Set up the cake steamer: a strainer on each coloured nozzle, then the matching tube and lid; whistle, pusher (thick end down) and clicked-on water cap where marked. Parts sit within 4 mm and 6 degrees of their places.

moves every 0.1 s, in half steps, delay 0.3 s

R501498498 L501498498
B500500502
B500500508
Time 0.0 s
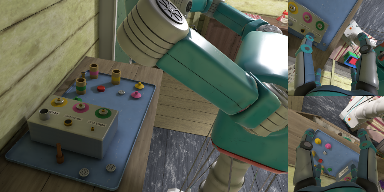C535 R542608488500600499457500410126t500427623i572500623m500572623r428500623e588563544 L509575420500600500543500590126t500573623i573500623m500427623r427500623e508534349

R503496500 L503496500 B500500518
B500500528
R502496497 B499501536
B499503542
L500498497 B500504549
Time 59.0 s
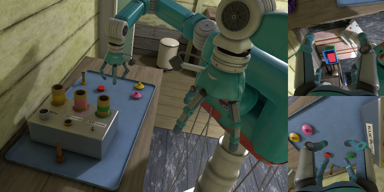C535 R487635475500600500401500486059t500464623i536500623m500536623r464500624e523561538 L541575343500600500456500590126t500573623i573500623m500427623r427500623e596534298

R563552596
R562546590
R557542584
R546532568
R534520548
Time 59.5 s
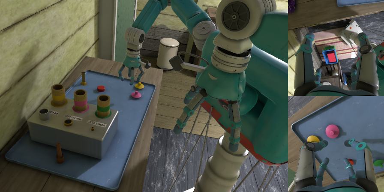C535 R504650501500600500401500486059t500464623i536500623m500536623r464500624e542551546 L542575343500600500456500590126t500573623i573500623m500427623r427500623e596534298

R518508526
hold
hold
hold
hold
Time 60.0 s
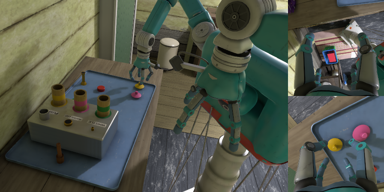C535 R513656514500600500401500486059t500464623i536500623m500536623r464500624e547547546 L542575343500600500456500590126t500573623i573500623m500427623r427500623e596534298

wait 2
R502502501t500506500i495500500m500494500r506500500
R502506501
R502508501t500506500i495500500r506500500
R502506501t500506500i495500500m500494500r506500500
R502506501t500506500i495500500m500494500r506500500
R500508500t500506500i495500500m500494500r506500500
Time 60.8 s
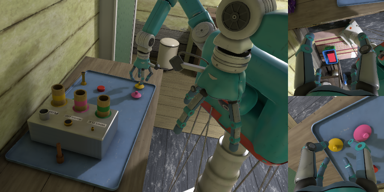C535 R513657514500600500401500486051t500468623i533500623m500533623r468500624e546547547 L541575343500600500456500590126t500573623i573500623m500427623r427500623e596534298

R500514500t500506500i495500500m500494500r506500500
R502518501t500506500i495500500m500494500r506500500
R502516501t500506500i495500500m500494500r506500500
R502510501t500506500i495500500m500494500r506500500
Rt500506500i495500500m500494500r506500500
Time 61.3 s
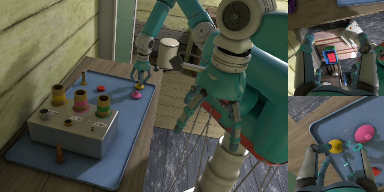C535 R513661514500600500401500486033t500478623i526500623m500524624r476500624e543550547 L541575343500600500456500590126t500573623i573500623m500427623r427500623e596534298

Rt500506500i495500500m500494500r506500500
Rt500506500i495500500m500494500r507500500
R500498500t500506500i495500500m500494500r507500500
Rt500506499i495500500m500494499r507500499
Rt500501499i495500500m500498499r502500499
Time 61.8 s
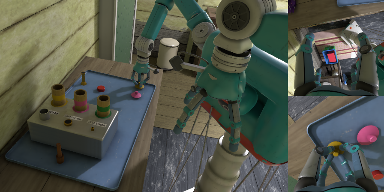C535 R513663514500600500401500486017t500486624i520500623m500517624r484500624e542551547 L541575343500600500456500590126t500573623i573500623m500427623r427500623e596534298

Ri495500500
Ri494500500
Ri494500499
Rt500505497i494500496m500492496r508500496
R503490500t500509496i490500494m500487494r514500493
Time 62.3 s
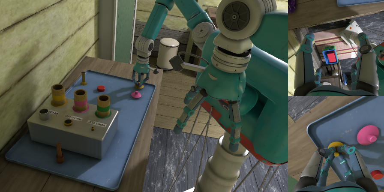C535 R513663514500600500401500486012t500489624i513500624m500514624r488500624e542551547 L541575343500600500456500590126t500573623i573500623m500427623r427500623e596534298

R500484497t500509495i489500493m500486493r515500492
R492474491t500508496
R480466480
R460460460
R442454441
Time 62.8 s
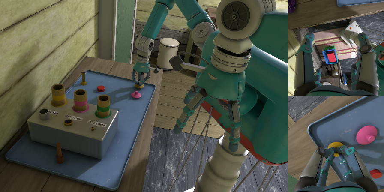C535 R513661514500600500401500486009t500491623i511500623m500513623r489500623e544550547 L542575343500600500456500590126t500573623i573500623m500427623r427500623e596534298

R429446428
R420442420
R417442417
R417442417e429538468
R417442417e424530455
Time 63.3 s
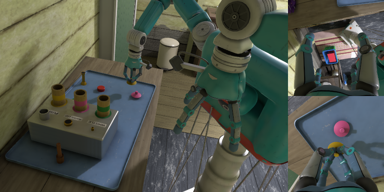C535 R498649499500600500401500486009t500491623i511500623m500513623r489500623e535555545 L541575343500600500456500590126t500573623i573500623m500427623r427500623e596534298

R416442416
R417444414
R418446416
R417448417
R416450416
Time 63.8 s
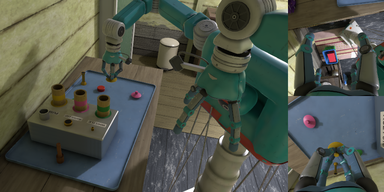C535 R475633476500600500401500485009t500491623i511500623m500513623r489500623e514564531 L541575343500600500456500590126t500573623i573500623m500427623r427500623e596534298

R417452414i488500493m499486492r514500492
R415456413t500509495i487500492m499484491r516500491e450500387
R416462416t500510494i485501491m499482490r518500490e457494375
R421470422m499482490
R438488440m499482490
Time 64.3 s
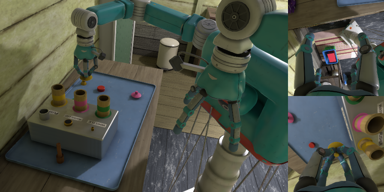C535 R452620452501600500401501485009t500491623i511500623m500513623r489500623e497568504 L541575343500600500456500590126t500573623i573500623m500427623r427500623e596534298

R456500459m499482490
R477502480i485501491m499482490r518501490
Rt500508496i487501493m498484492r515501492
R500498503i487501493m498484492
Ri487501493m498484492
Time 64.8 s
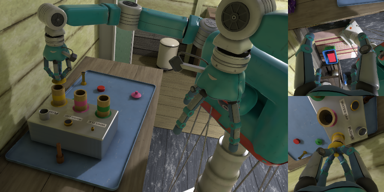C535 R435616435500600500401501485009t500491622i511500623m500513623r489500623e493568478 L541575343500600500456500590126t500573623i573500623m500427623r427500623e596534298

Ri487501493m498484491r516501491
Rt500507497i490501495m498487493r514501493
Ri490501495m498487493r514501493
R502496501i489501494m498487493
R502498501i489501494m498487493r514501492
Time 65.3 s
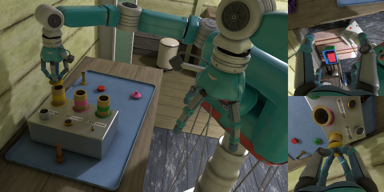C535 R434617435500600500401500485009t500491623i511500623m500513623r489500623e493568478 L541575343500600500456500590126t500573623i573500623m500427623r427500623e596534298

R504508501502500504500i489501494m498487493r514501492
R508520503504500505500i489501494m498486493r514501492
R505520504502500504500i489501494m498486493r514501492
R502516501i489501494m498486493r514501492
R502512501i489501494m498486493r514501492
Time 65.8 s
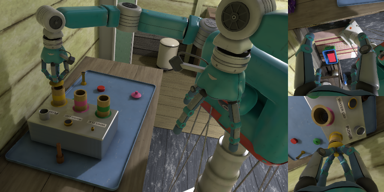C535 R435619435498600502401498486009t500491623i511500623m500513623r489500624e493569480 L541575343500600500456500590126t500573623i573500623m500427623r427500623e596534298

R502508501i489501494m498486493r514501492
R502502501i489501494m498486493r514501492
Ri489501494m498486493r514501492
Ri489501494m498486493r514501492
Ri489501494m498486493r514501492
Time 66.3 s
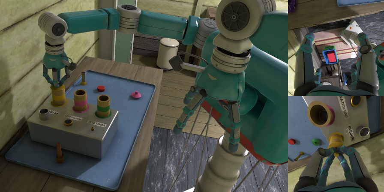C535 R435623435497600502401497486009t500491623i511500623m500513624r489500624e492571481 L541575343500600500456500590126t500573623i573500623m500427623r427500623e596534298

Rt499507496i490501494m498486493r514501492
Ri490501494m498486493r514501492
Rt500505497i492501496m498489495r511501495
Rt500502499i497500499m499496498r504500498
R502496501t500499500i501500500m500501500r499500500
Rt500498500i502500500m500502500r498500500
R502496501t500497500i503500500m500503500r497500500
R502494501t500496500i504500500m500504500r496500500
R502488501t500488500i511500500m500511499r489500499
R502474507t500488500m500508499
R505462516498500499500t500491500
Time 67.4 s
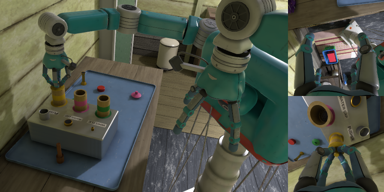C535 R435622435497600502401497486016t500487623i515500623m500517624r486500624e492571481 L541575343500600500456500590126t500573623i573500623m500427623r427500623e596534298

R509462534498500496500m500502500
R511470548498500496500
R511496558
R513526562498500499500e508504562
R513558565
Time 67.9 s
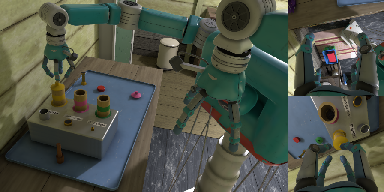C535 R436615440499600501401499486035t500476623i524500623m500524623r476500623e493568484 L541575343500600500456500590126t500573623i573500623m500427623r427500623e596534298

R513580565498500499500
R514596561
R510604556
R509600547
R509592542
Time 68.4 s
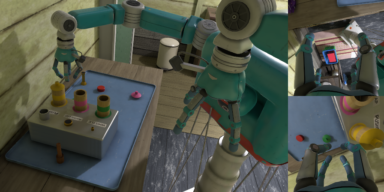C535 R439632459500600500401500486035t500475623i525500623m500524623r476500623e497574504 L541574343500600500456500590126t500573623i573500623m500427623r427500623e596535298

R507574533
R506550525
R503524512
R502506504
hold
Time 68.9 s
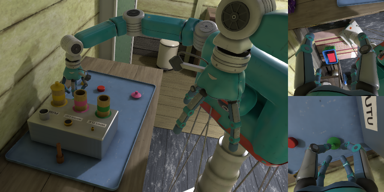C535 R441655469500600499401500486035t500475623i525500623m500524623r476500623e499584510 L541575343500600500456500590126t500573623i573500623m500427623r427500623e596535298

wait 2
R504506501t500505500i495500500m500495500r505500500
R507518500
R504524501t500506500i495500500e498506493
R502522501t500506500i495500500m500495500r505500500
R503514500502500501500t500505500i495500500m500495500r505500500
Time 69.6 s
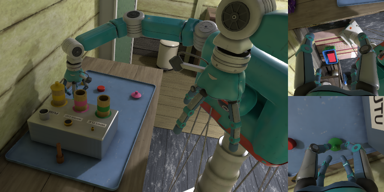C535 R442658469500600499401500486031t500478623i523500623m500522623r478500623e499585510 L541575343500600500456500590126t500573623i573500623m500427623r427500623e596535298

R503510500t500505500i495500500m500495500r505500500
R500502500500500500500t500505500i495500500m500495500r505500500
Rt500505500i495500500m500495500r505500500
Rt500505500i495500500m500495500r505500500
Rt500502500i494500500r505500500
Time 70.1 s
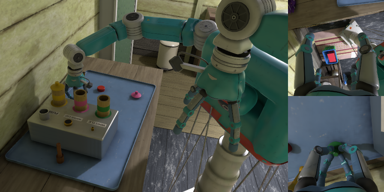C535 R442663469500600500401500486016t500486623i516500623m500516623r484500623e499587509 L541575343500600500456500590126t500573623i573500623m500427623r427500623e596534298

Rt500500499i494500499m500500499r501500499
R502496501t500505497i495500497m500494497r506500497
R502490501t500510495i490500493m500487493r512500493
R503482500t500513493i485500490m500482490r518500489
R508464493i484500491m500482490r519500490
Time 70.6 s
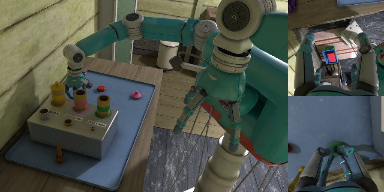C535 R442663469500600500401500486012t500488624i511500624m500514624r487500624e499587509 L541575343500600500456500590126t500573623i573500623m500427623r427500623e596534298

R514446485r518500490
R523424473
R533404460i485500491
R540394450
R547394445
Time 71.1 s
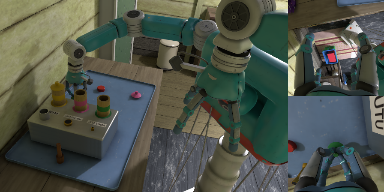C535 R444654467500600500401500486008t500491623i510500623m500512623r488500623e499581511 L541575343500600500456500590126t500573623i573500623m500427623r427500623e596534298

R552400439e497452488
R558406431
R565420421
R570438415
R571460413
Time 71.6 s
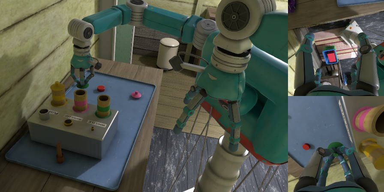C535 R456627452500600500401500486008t500491623i510500623m500512623r488500623e499568510 L541575343500600500456500590126t500573623i573500623m500427623r427500623e596534298

R568480416
R555498431
R540506450m499482490r518500489
R521504476
R508500493m499482490
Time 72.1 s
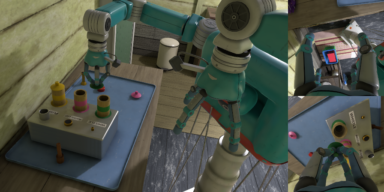C535 R473615431500600500401500486008t500491623i510500623m500512623r488500623e496566500 L541575343500600500456500590126t500573623i573500623m500427623r427500623e596534298

Rm499482490
Rm498482490
Rm498482490
Rm498482490
Rm498482490
Rm498482490
R503498502t499511494m498482490
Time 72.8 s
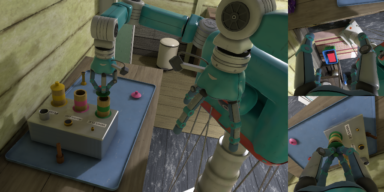C535 R478616424500600500401500486008t500491623i510500623m500512623r488500623e495567495 L541575343500600500456500590126t500573623i573500623m500427623r427500623e596534298

R505508504i485501491m498482490r518501489
R505518504i485501491m498482490r518501489
R503520502i486501491m498482490r518501489
R502518501t499511494i486501491m498482490r518501489
R503512500t499511494i486501491m498482490r518501489
R503508500t499511494i486501492m498482490r518501489e500500500
Rt499511494i486501492m498482490r518501489e500496497
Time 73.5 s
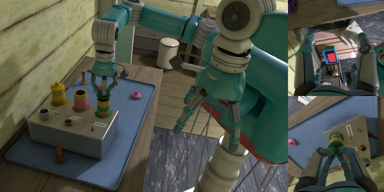C535 R479621425500600500401500486008t500491623i510500623m500512623r488500623e495569496 L541575343500600500456500590126t500573623i573500623m500427623r427500623e596534298

R502498501t499511494i486501492m498482490r518501489
Rt499511494i485501492m498482490r518501489
Rt499511494i486501492m498482490r518501489
Rt499511494i485501491m497482490r518501489
Rt499511494i485501491m497482490r518501489
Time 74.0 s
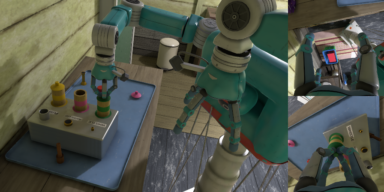C535 R479622425500600500401500486008t500490623i510500623m500512623r488500623e495568496 L541575343500600500456500590126t500573623i573500623m500427623r427500623e596534298

Ri485501492m497482490r518501490
Ri486501492m497482490r518501490
Rt500506497i492501496m499491495r510501495
R502496501t500501500i499500500m500499500r501500500
Rt500498500i501500500m500501500r499500500
Rt500497500i503500500m500502500r498500500
R502496501t500496499i504500499m500503499r497500499
R502494501t500492499i508500499m500508499r492500499
R503484502t500489500i511500500m500511500r489500500
R505468506m500508500r491500500
R510462520r495500500
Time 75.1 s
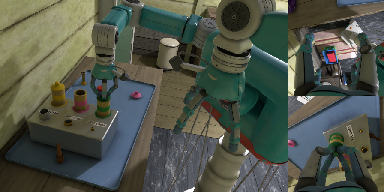C535 R479622425500600500401500486016t500486623i514500623m500515623r485500623e495568496 L541575343500600500456500590126t500573623i573500623m500427623r427500623e596534298

R518468536t500498500
R526486555
R533510573i501500500
R538532582
R542550590
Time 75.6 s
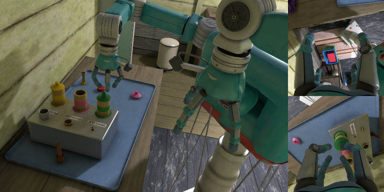C535 R481615431500600500401500485034t500476623i524500623m500524623r476500623e496565500 L541575343500600500456500590126t500573623i573500623m500427623r427500623e596534298

R542560590
R541566589
R541568589
R541568589
R542568587
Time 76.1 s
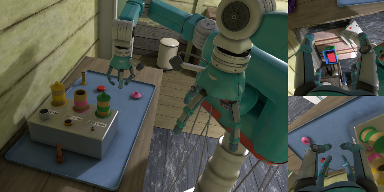C535 R493630456500600500401500486035t500476623i524500623m500524623r476500623e510566526 L541575343500600500456500590126t500573623i573500623m500427623r427500623e596534298

R540566586
R539562585
R538554582
R534542571
R526528555
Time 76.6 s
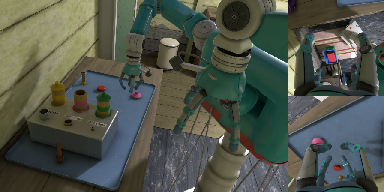C535 R504649480500600500401500486035t500476623i524500623m500524623r476500623e526562541 L541575343500600500456500590126t500573623i573500623m500427623r427500623e596534298

R516514535
R508504516
hold
hold
hold
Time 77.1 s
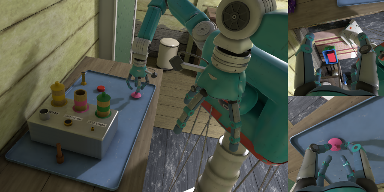C535 R510656493500600500401500486035t500476623i524500623m500524623r476500623e534558545 L541575343500600500456500590126t500573623i573500623m500427623r427500623e596534298

hold
R502508501t500505500i495500500m500496500r504500500
R503520502
R503524502t500505500m500496500r504500500
R500522500t500505500i495500500m500495500r505500500
R500516500t500505500i495500500r505500500
R500510500t500505500i495500500m500495500r505500500
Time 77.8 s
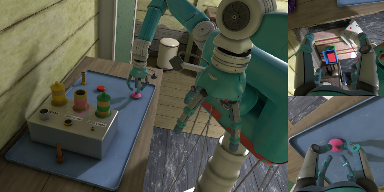C535 R510659493500600500401500486029t500479623i521500623m500522623r478500623e533559545 L541575343500600500456500590126t500573623i573500623m500427623r427500623e596534298

Rt500505500i495500500m500495500r505500500
Rt500505500i495500500m500495500r505500500
R502498501t500505500i495500500m500495500r505500500
Rt500505500i495500500m500495500r505500500
Rt500500499m500500499r505500500
